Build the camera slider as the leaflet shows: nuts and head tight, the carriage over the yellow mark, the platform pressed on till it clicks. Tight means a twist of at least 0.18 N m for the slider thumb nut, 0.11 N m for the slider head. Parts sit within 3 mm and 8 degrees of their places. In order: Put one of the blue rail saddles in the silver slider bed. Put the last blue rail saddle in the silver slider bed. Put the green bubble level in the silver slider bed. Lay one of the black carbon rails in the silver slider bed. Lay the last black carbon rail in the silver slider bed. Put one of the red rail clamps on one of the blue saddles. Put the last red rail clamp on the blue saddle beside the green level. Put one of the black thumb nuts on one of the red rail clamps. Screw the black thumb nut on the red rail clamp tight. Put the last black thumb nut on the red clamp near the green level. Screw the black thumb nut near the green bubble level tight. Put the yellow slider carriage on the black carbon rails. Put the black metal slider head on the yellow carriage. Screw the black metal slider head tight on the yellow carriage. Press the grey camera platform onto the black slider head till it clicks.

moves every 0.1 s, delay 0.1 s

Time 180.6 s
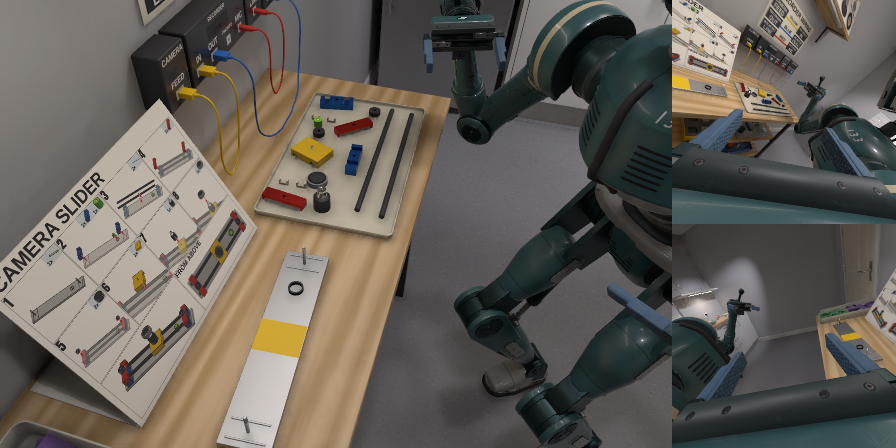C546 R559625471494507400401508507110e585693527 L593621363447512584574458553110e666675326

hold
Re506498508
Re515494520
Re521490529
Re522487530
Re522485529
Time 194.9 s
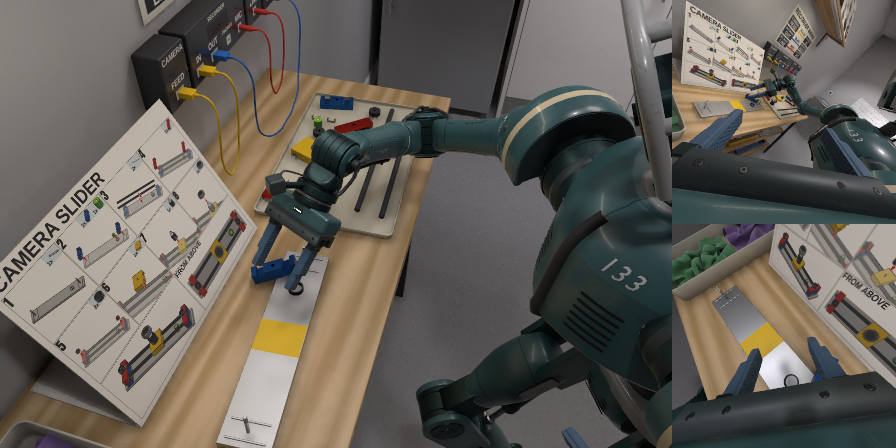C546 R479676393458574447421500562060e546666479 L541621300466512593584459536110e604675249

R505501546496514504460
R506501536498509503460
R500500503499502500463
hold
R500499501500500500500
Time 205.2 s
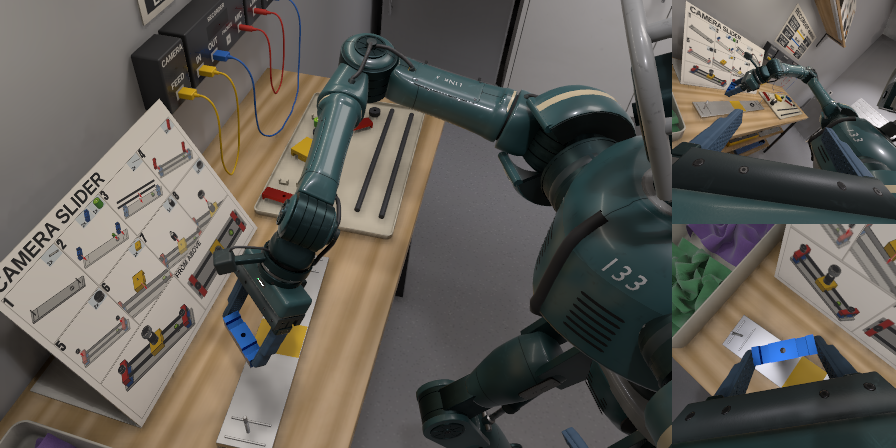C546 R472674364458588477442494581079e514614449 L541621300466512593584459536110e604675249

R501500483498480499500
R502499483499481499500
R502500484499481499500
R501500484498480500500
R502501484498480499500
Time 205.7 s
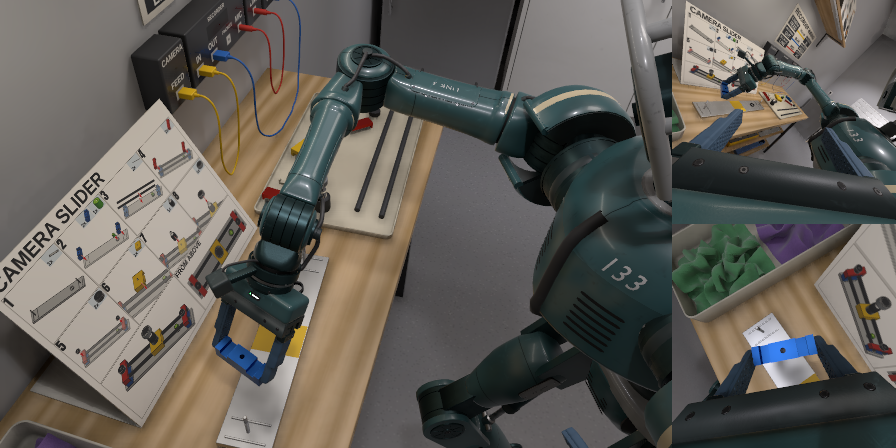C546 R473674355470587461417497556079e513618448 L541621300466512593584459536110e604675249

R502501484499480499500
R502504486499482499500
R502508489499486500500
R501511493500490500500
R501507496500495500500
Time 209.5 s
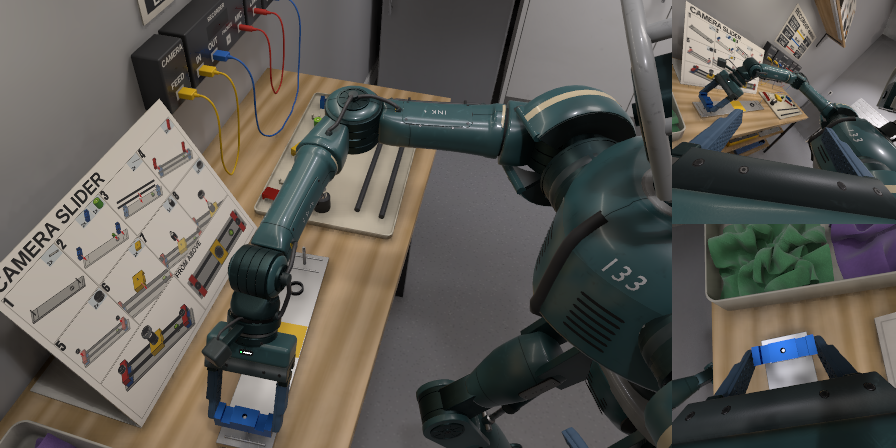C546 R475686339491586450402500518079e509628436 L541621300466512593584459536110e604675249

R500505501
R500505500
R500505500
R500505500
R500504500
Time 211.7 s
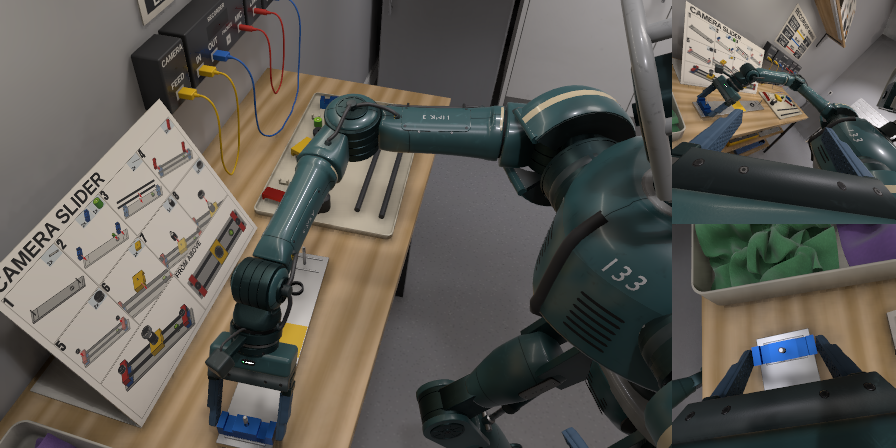C546 R475692339491586450402500518085e509632435 L541621300466512593584459536110e604675249

hold
hold
R500487500
R500474501
R501465507500502500500
R502465516500504500460
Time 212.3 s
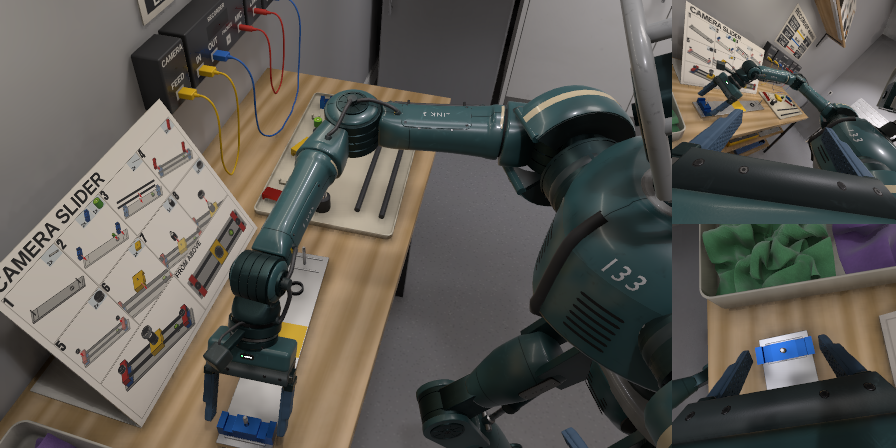C546 R475687339491586450402500518092e509629436 L541621300466512593584459536110e604675249

R505475532500507500460
R507487546500509500460
R508495555500511499460
R508498557500511499460
R509501557500511499468e527494549
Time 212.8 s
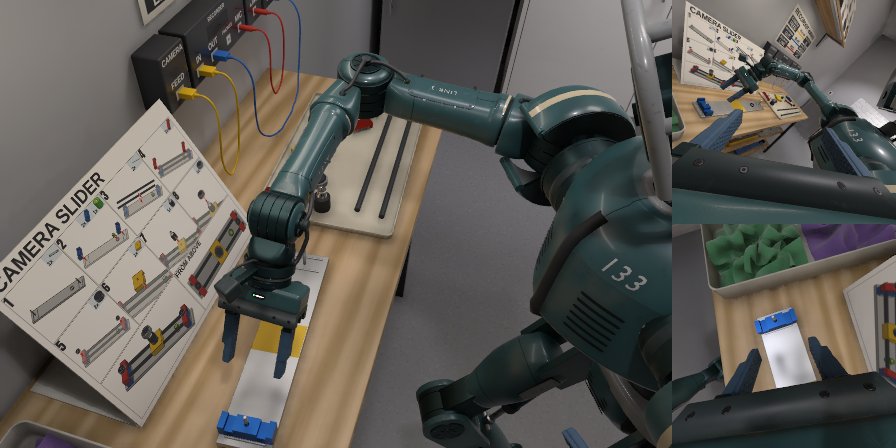C546 R477676357484586451405500531062e514622454 L541621300466512593584459536110e604675249

R509501558500512500500e530496546
R509500557500512500500
R509501558501512500500
R509501558501511499500
R509501558500511499500
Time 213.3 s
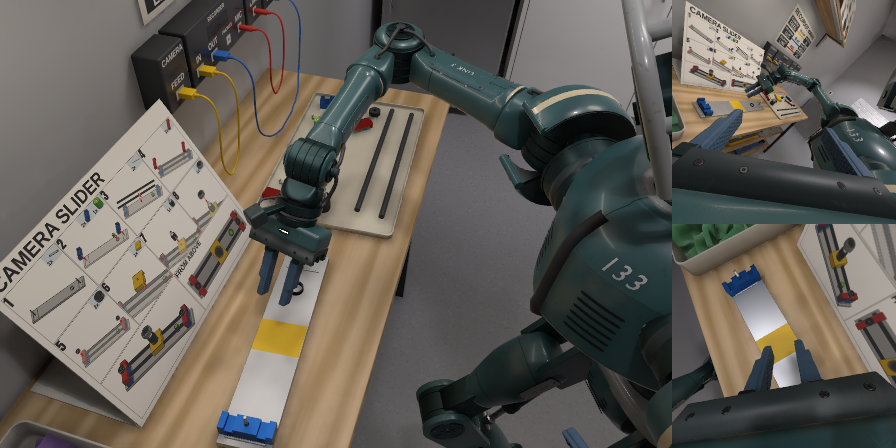C546 R481676387474586456414500551030e530622478 L541621300466512593584459536110e604675249

R509500558500512500500
R510501559501512500500
R509500557501511500500
R509500557500511499500
R509501558500512499500
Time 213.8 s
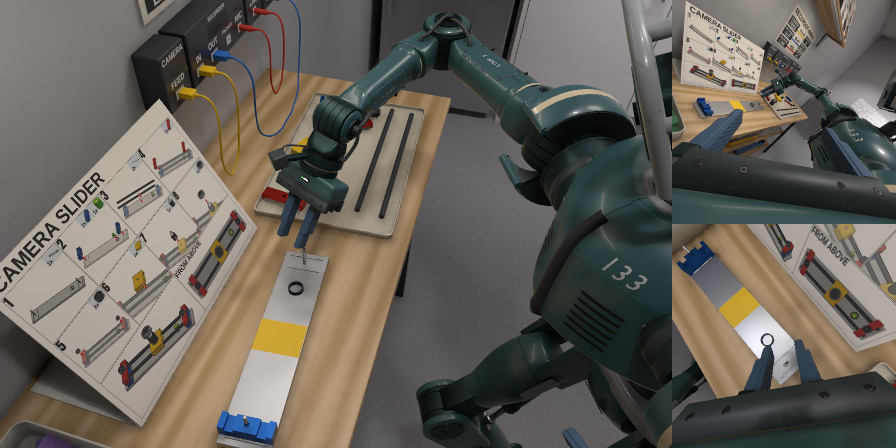C546 R485676414466586462425499566030e554626495 L541621300466512593584459536110e604675249

R509501558500512500500
R510501558500512500500
R510500559501512500500e542508505
R509501558501512499500e537511502
R509501557500512499500
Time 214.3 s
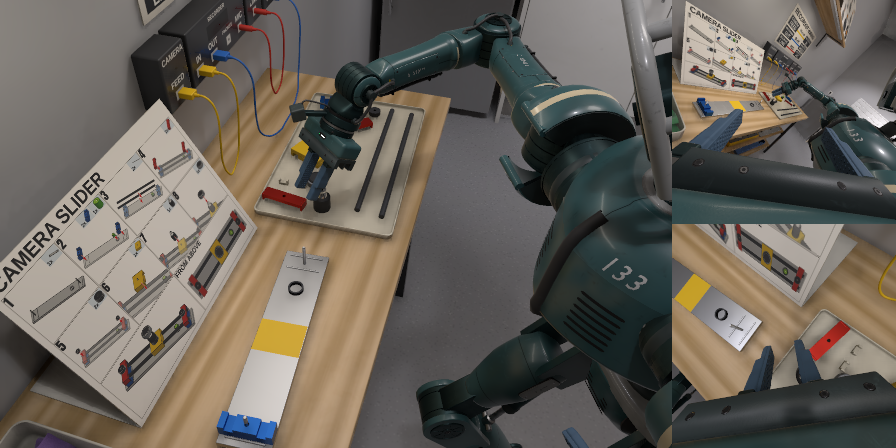C546 R489676448458586471442500581030e578629501 L541621300466512593584459536110e604675249

R510500558500512500500
R511501559501512500500
R510501559501511500500
R509500558500511500500e519504498
R510500559500512500500e517507497
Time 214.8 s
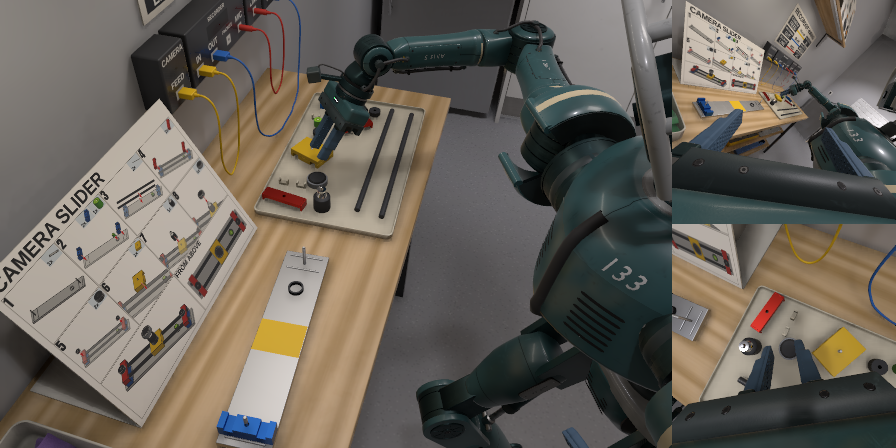C546 R493676477453586480460500592030e593633501 L541621300466512593584459536110e604675249

R510500558501512499500
R510500558501512500500
R511502558500512500500
R511500559500512500500e501502500
R510500557501512499500e498503500
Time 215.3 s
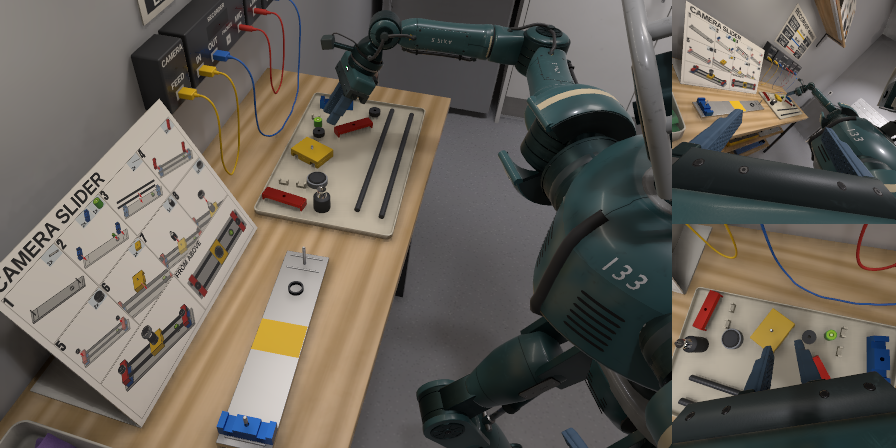C546 R498676508450586490481500598030e599634500 L541621300466512593584458536110e604675249

R510501557501512500500e495500501
R510503557501512500500e491497502
R510508555501511500500e489498502
R509513550501510500500e486501502
R507517535501507500500
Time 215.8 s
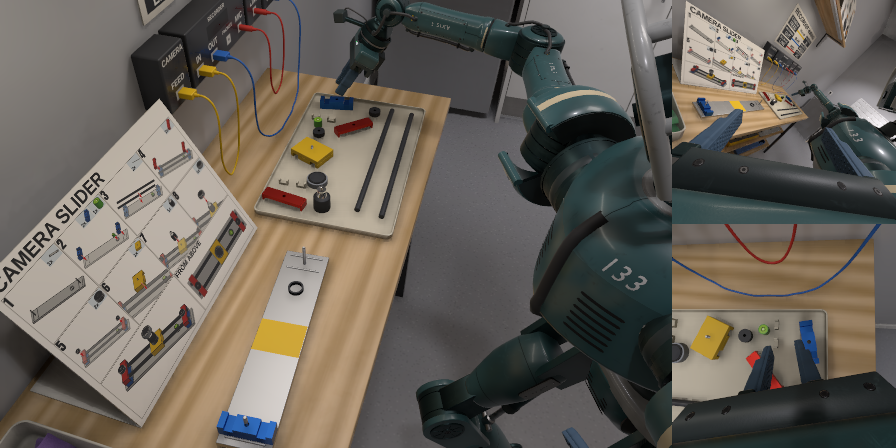C546 R502677538449586501501500600030e596634501 L541621300466512593584459536110e604675249

R504518520501504500500
R501513508
R500505502500501500500
hold
hold
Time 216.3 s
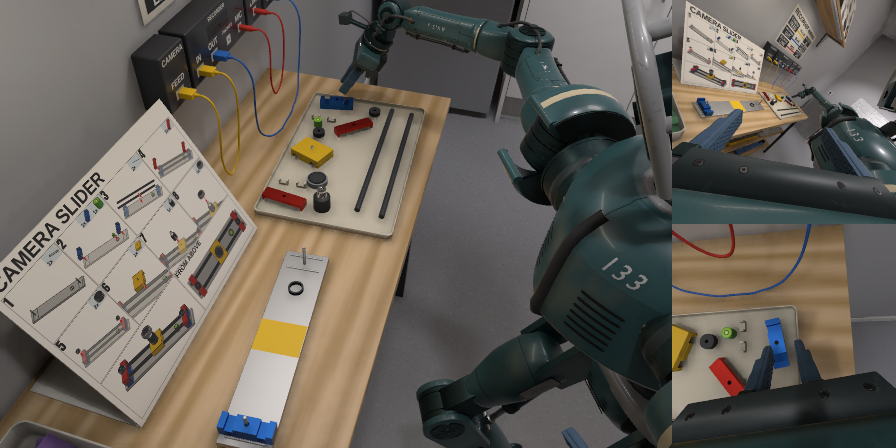C546 R504684548450586505508499600030e593634501 L541621300466512593584458536110e604675249

hold
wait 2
R492504496500499500500
R486510492500498500500
R488516493500498500500
R495520497
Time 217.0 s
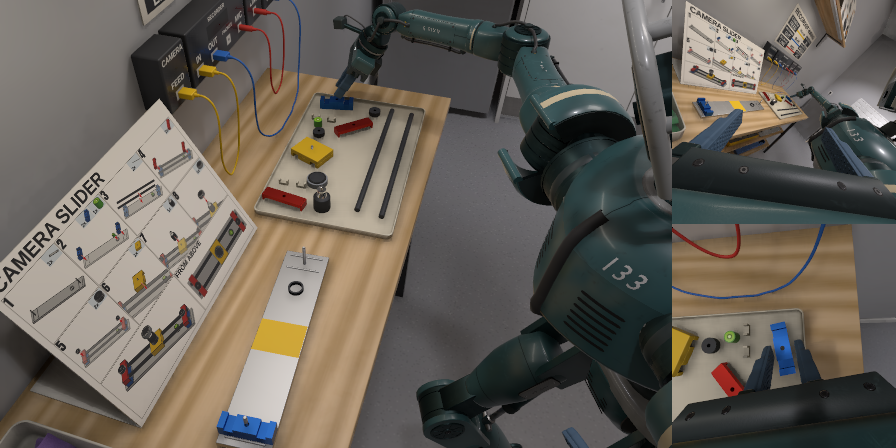C546 R500687546450586504507500600030e591634501 L541621300466512593584459536110e604675249

R499518499
R500513499
hold
R500502500
hold
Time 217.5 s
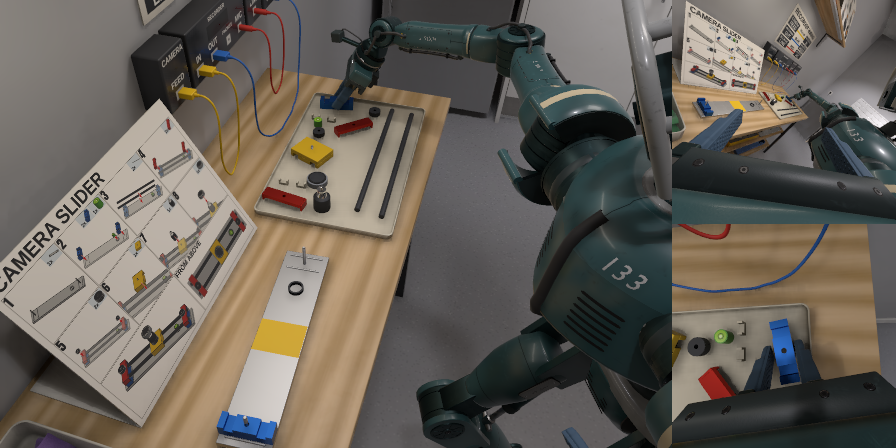C546 R500693545449586503506500600030e589634501 L541621300466512593584459536110e604675249

R500500500500500500470
hold
hold
hold
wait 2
R500487500
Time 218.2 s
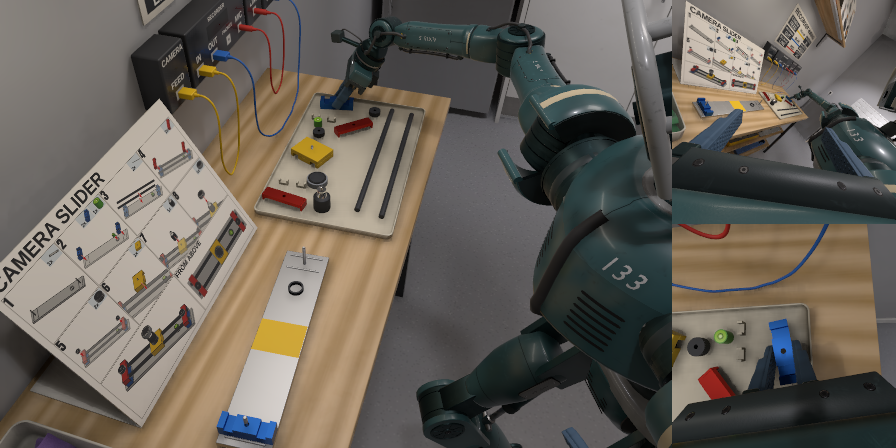C546 R500693545449586503506500600023e589634501 L541621300466512593584459536110e604675249

R500475499
R499466495e505501500
R498465487
R497470474
R497479462500501500500
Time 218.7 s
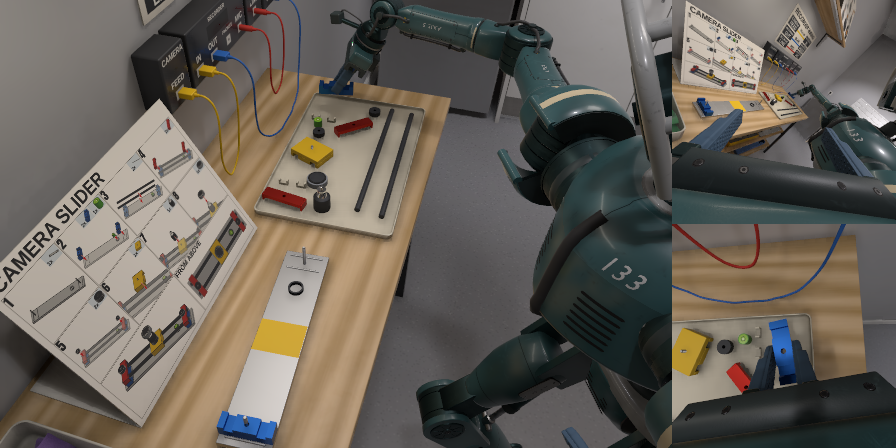C546 R500679542449586504506499600023e592634501 L541621300466512593584459536110e604675249

R496489451
R496495444499502500500e517503497
R496499442
R495499443499501501500
R495500442499501500500
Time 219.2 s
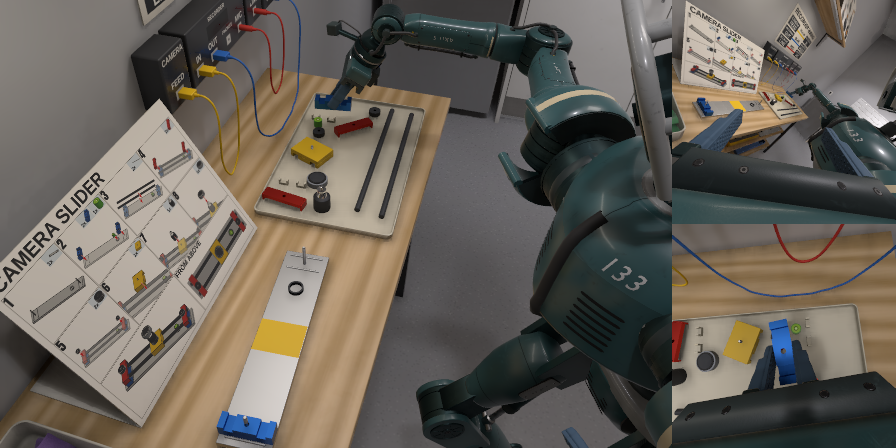C546 R499675518450586505509499600023e600634500 L541621300466512593584459536110e604675249

R496499441499502500500e499500500
R496499442e493502501
R495499443500501501500
R495501443500501500500
R496500442499502500500
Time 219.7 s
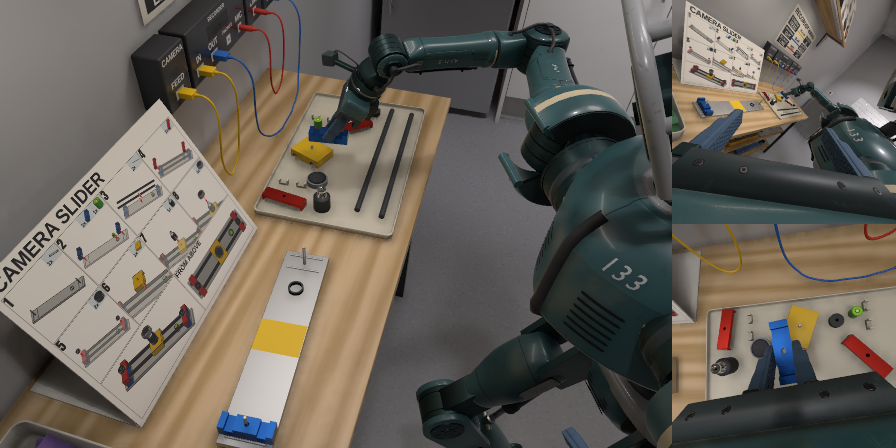C546 R497675485450586507512499599023e599633500 L541621300466512593584459536110e604675249

R496500441499502500500
R496499441
R495499441500501500500
R496500442499502500500
R496500442499502500500
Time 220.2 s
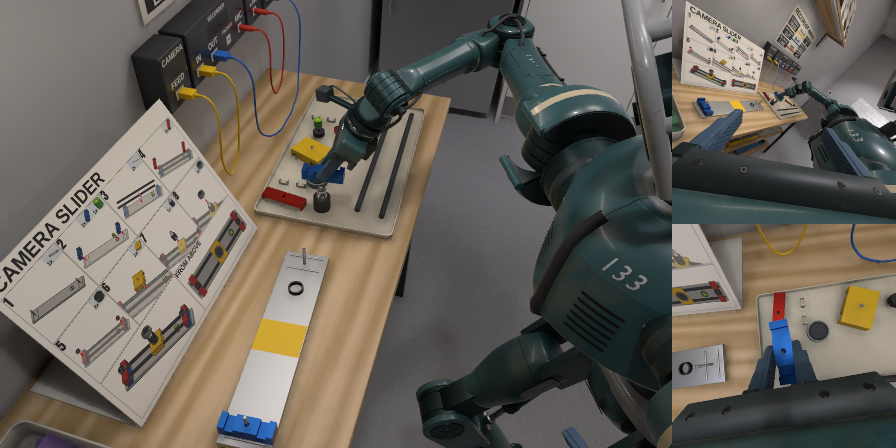C546 R496676458450586508514499599023e582629502 L541621300466512593584459536110e604675249

R496499443
R496500444500501500500
R497501447500502500500e441491477
R497502456e451490478
R498502471
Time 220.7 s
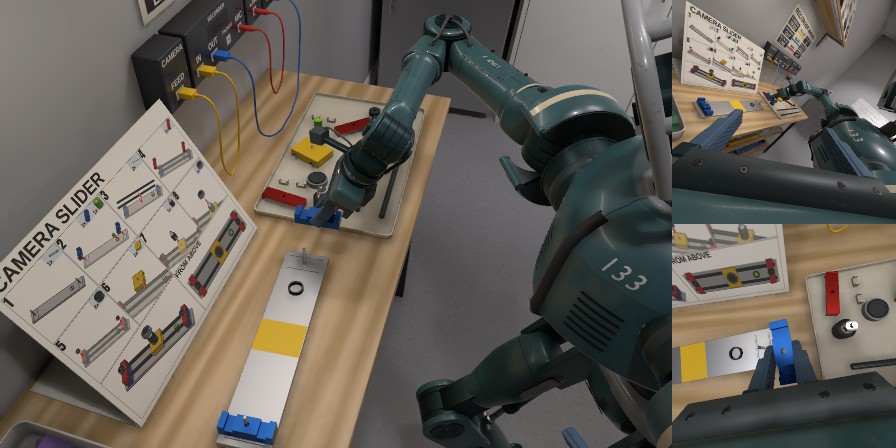C546 R495676427450586509518499598023e552626494 L541621300466512593584459536110e604675249

R499502485499500500500
hold
hold
hold
hold
hold
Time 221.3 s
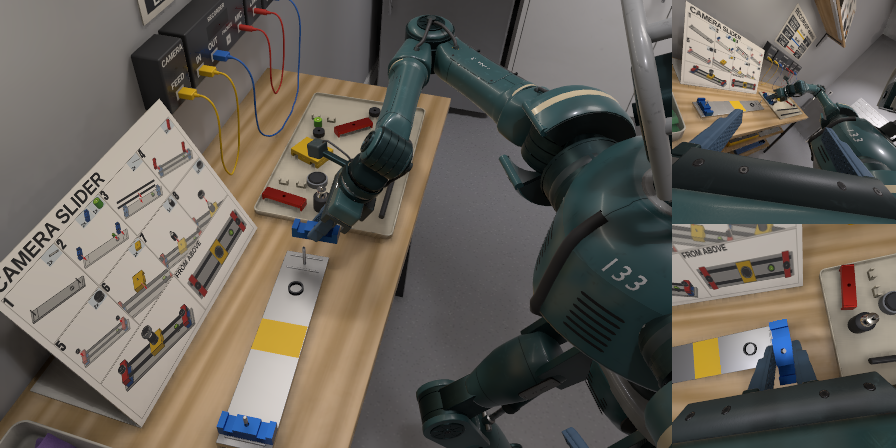C546 R495677421450586509518500598023e543624489 L541621300466512593584459536110e604675249

hold
R500501490500501500500
R499501479
R498503475
R498504480
R499503489500500501500
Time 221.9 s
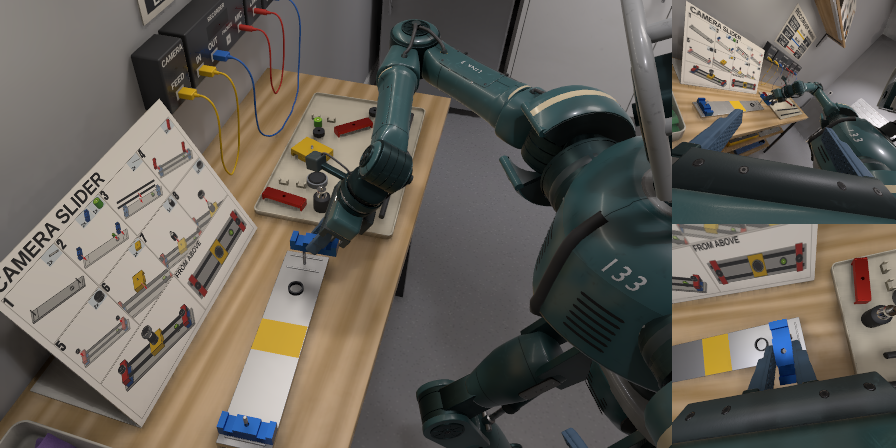C546 R494678414451586510519500598023e536624483 L541621300466512593584458536110e604675249

hold
hold
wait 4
R499500501
R498500503
R497500505500501499500
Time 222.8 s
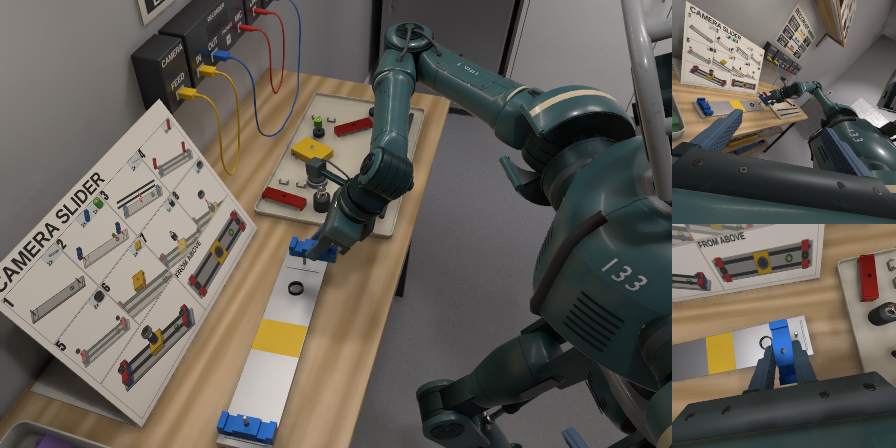C546 R494678412450586509519500598023e534624481 L541621300466512593584459536110e604675249

R497500505
R496500505
R496500505
R497500505
R497500505
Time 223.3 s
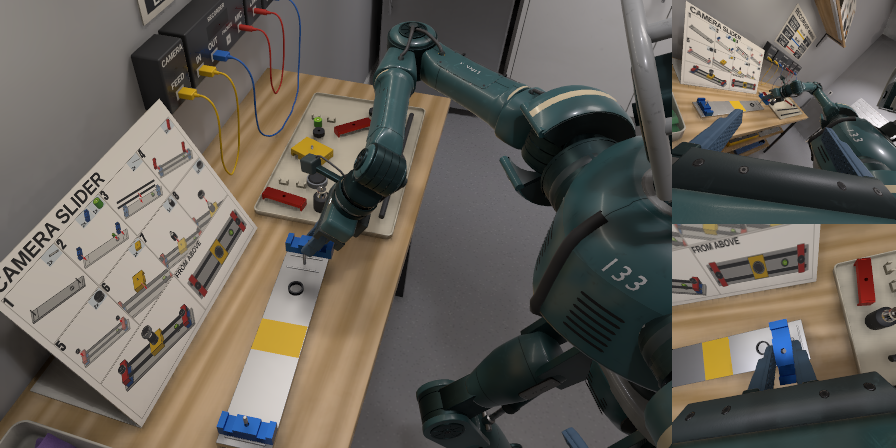C546 R492678415451587510520500598023e535625483 L541621300466512593584459536110e604675249

R497500505500500499500
R497500505
R496500505
R496500505
R497500505
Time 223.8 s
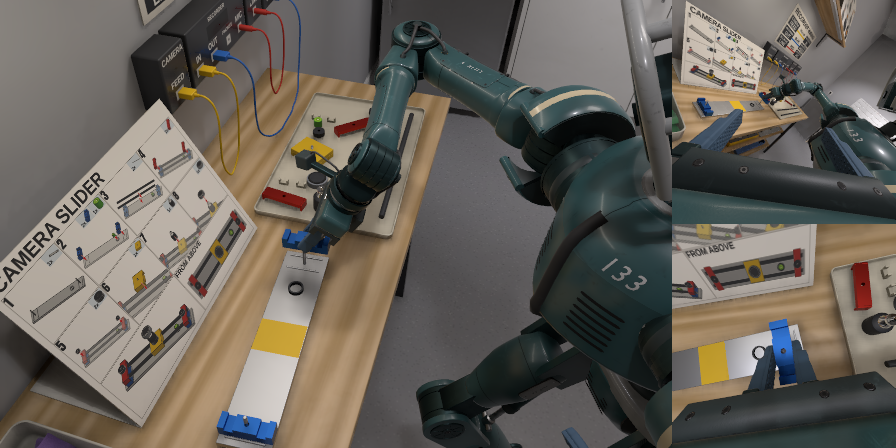C546 R491678417452587510520500598023e537625484 L541621300466512593584459536110e604675249

R498501504
R499503502
R499504500
R500505500
R500505500500499500500
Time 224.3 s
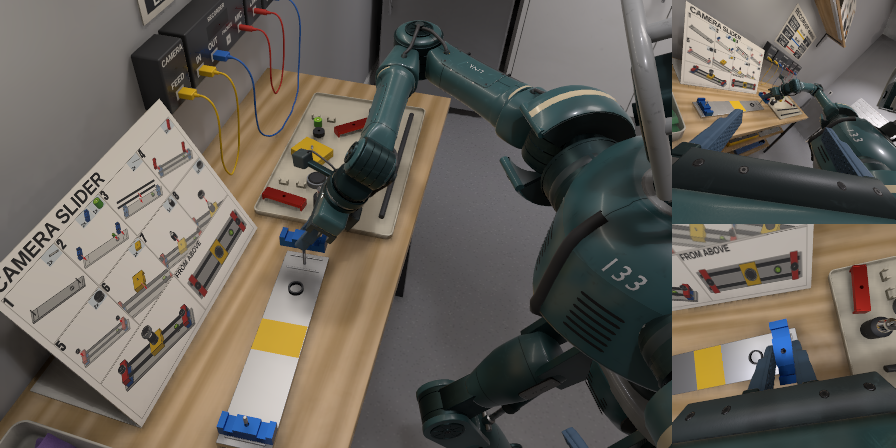C546 R489680419452587510520500598023e538625485 L541621300466512593584459536110e604675249

R500505500
R500505500
R500505500
R500505500
R500505500
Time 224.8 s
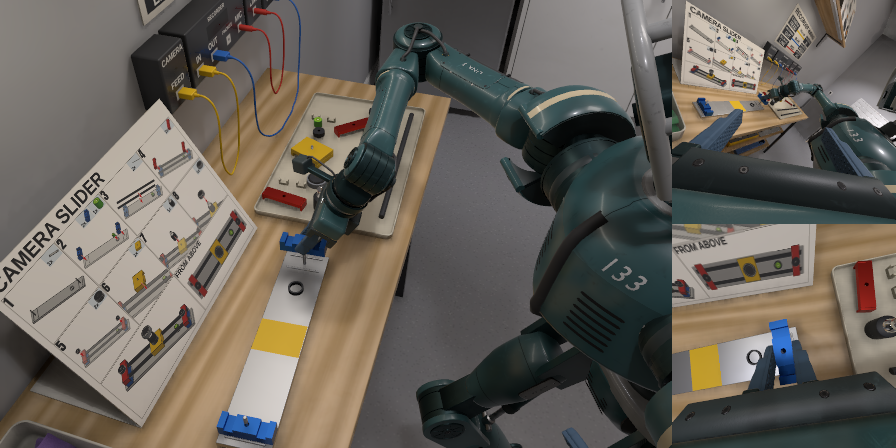C546 R489682418452587509519500598023e538627485 L541621300466512593584459536110e604675249

R500505501
R500505501
R500505501
R500505501
R500505501
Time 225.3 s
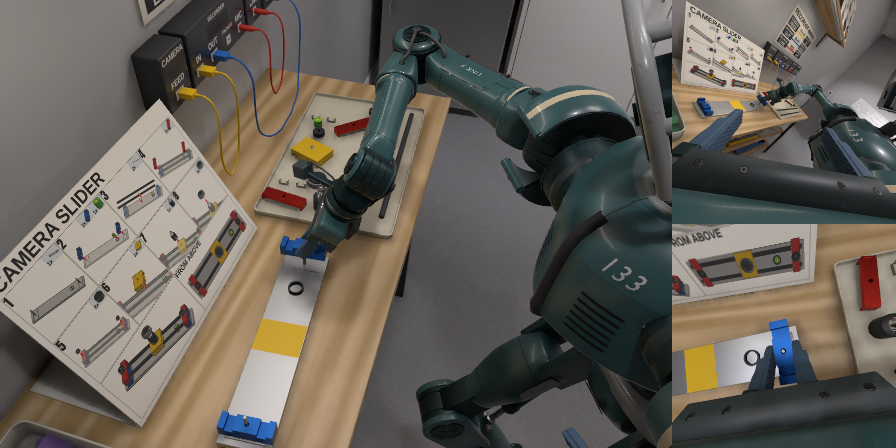C546 R489685418452587509519500598023e538628485 L541621300466512593584459536110e604675249

R500505501
R500506501
R500506501
R500505501e498498499
R500505501
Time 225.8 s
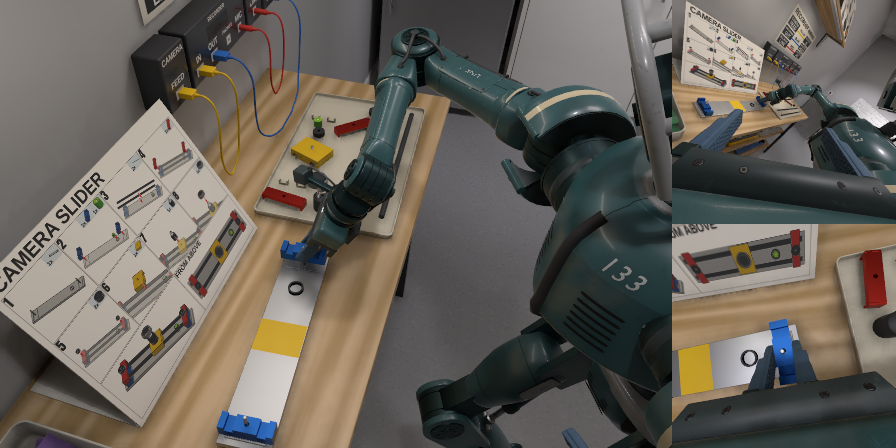C546 R489688418452587509519500598023e538629485 L541621300466512593584459536110e604675249

R500505501
R500505501
R500505501
R500505501
R500506501
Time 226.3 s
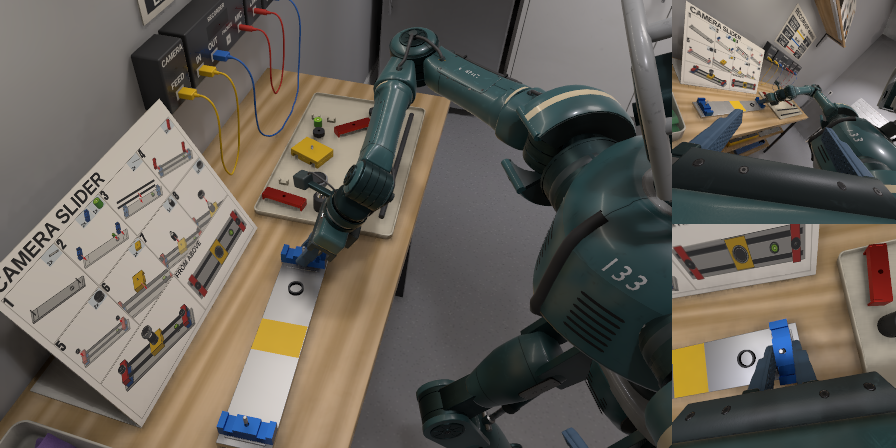C546 R489690418452587509519500598023e537629485 L541621300466512593584459536110e604675249

R500506501
R500500500
R500497501
hold
hold
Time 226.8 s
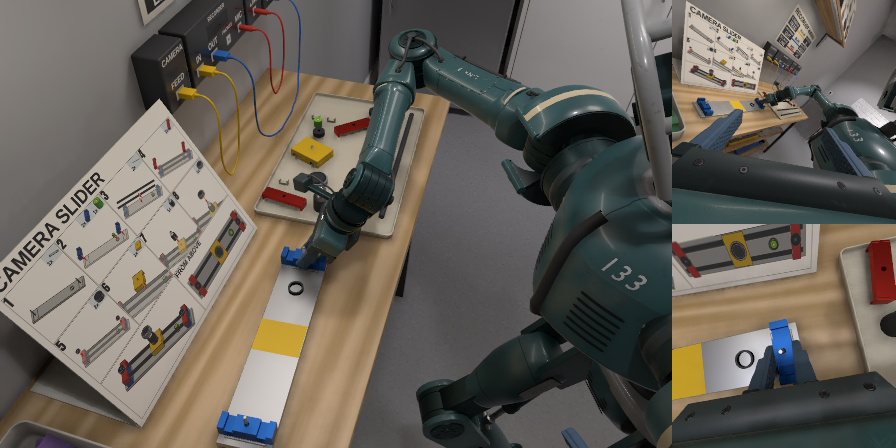C546 R489691418452587509519500598023e537629484 L541621300466512593584458536110e604675249

hold
hold
R500500501500500500515
R500500501500500500513
hold
hold
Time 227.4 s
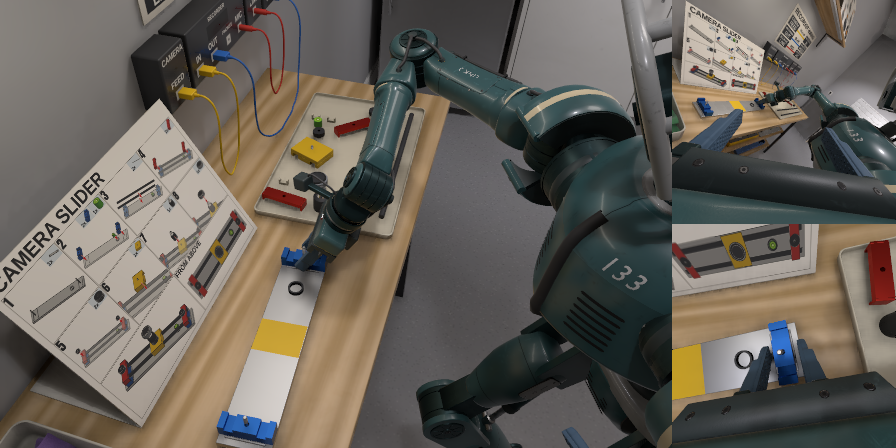C546 R489691419452587509519500598036e537629485 L541621300466512593584459536110e604675249

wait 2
R500487500
R500475501
R500467506500502500500
R500467515500504500490
R501475531500507500500
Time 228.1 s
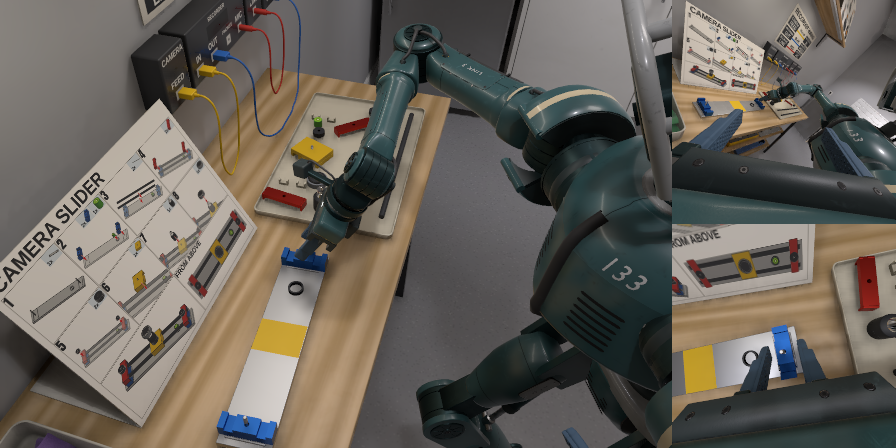C546 R489683420452587509520500598036e539627486 L541621300466512593584459536110e604675249

R501486545500509499500
R501495553500510499500
R501498557501511500500
R502500556501511500500
R501500557501511500500
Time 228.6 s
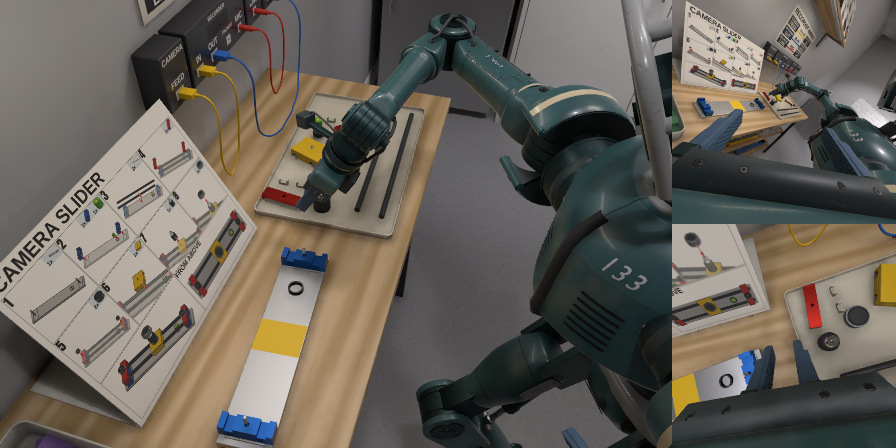C546 R489676442454587517535500594026e556627496 L541621300466512593584459536110e604675249

R501501556500511500500
R502500557500512501500
R502500557501512501500
R502500556501511500500
R502500556501511500500e520505502 Le500500500
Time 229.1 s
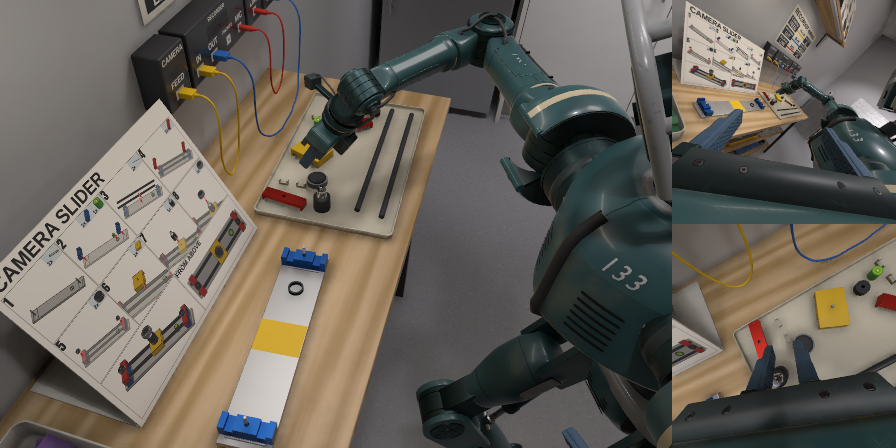C546 R489676468458587525551500586026e574628501 L541621300466512593584459536110e604675249

R502499557500511500500
R502499556500511500500
R502501555501511500500
R502501556501512500500
R502503555501511500500
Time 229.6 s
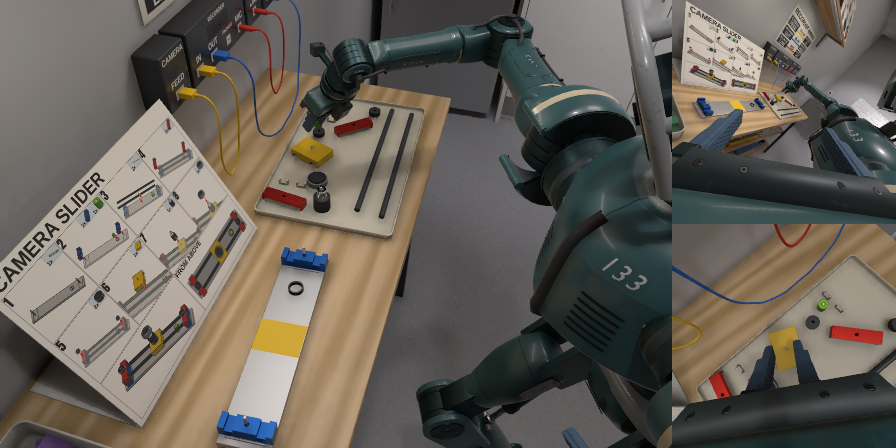C546 R489675497464587533567500574026e582630502 L541621300466512593584459536110e604675249

R503509551501510500500
R502515545501509501500
R501519530501506500500
R500519516501503500500
R500513505
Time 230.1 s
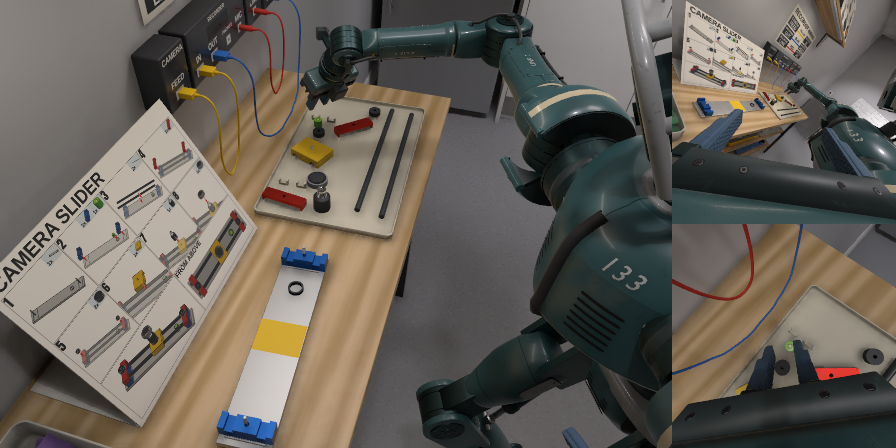C546 R490680523470587540579500561026e581629502 L541621300466512593584459536110e604675249

hold
hold
hold
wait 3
R500507501499501501500
R500514501
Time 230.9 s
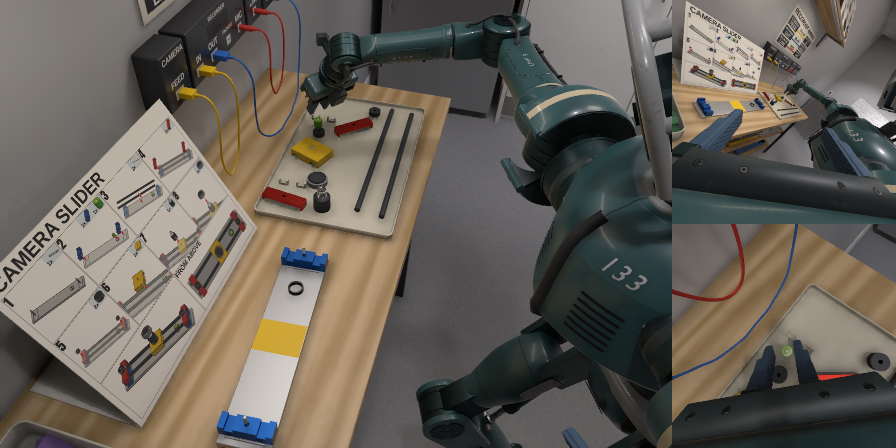C546 R489685526471586541580499560026e581629501 L541621300466512593584459536110e604675249

R500517501
R500515500
R500512500
R500509500
R500505500
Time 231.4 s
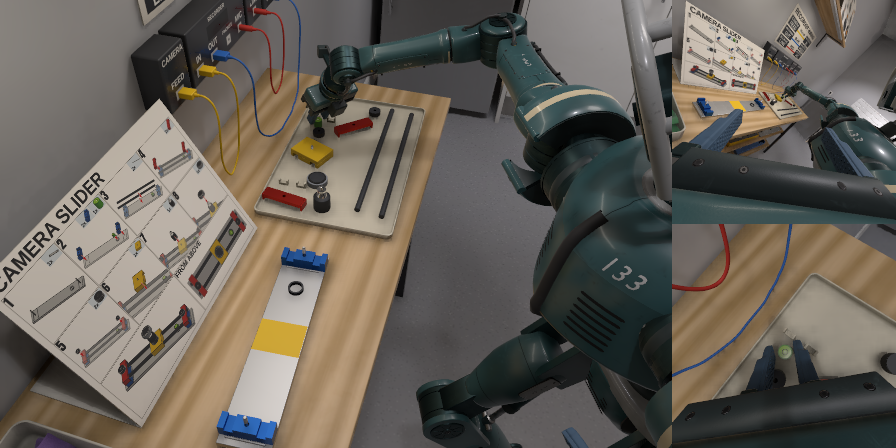C546 R490692526470587540581500559026e580629501 L541621300466512593584459536110e604675249

Re501503499
hold
R500500500500500500474
hold
R500500500
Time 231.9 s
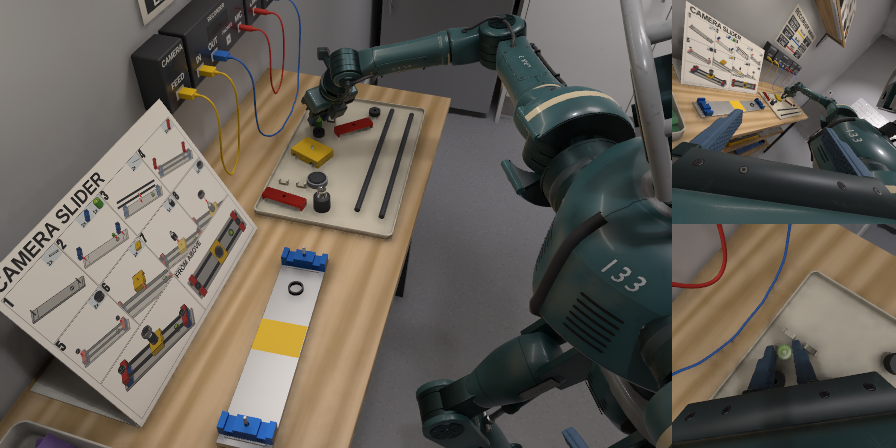C546 R490693526470587540581500559024e580630501 L541621300466512593584459536110e604675249

hold
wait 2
R500488500
R500475499
R500467494500499500500
R500467487500497500500
